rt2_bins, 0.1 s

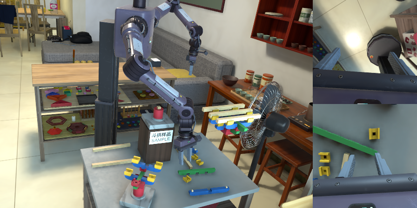R 423 -461 75, 14 -13 -98, -66 -75 0, 44. L 397 331 290, 0 0 -100, 0 -100 0, 110. Base. Camera 357 -1580 854, -8 91 -41, 99 14 10

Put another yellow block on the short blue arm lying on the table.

0 134 116 126 126 125 128 152 128 128 128 128 128 128 0 128 128 128
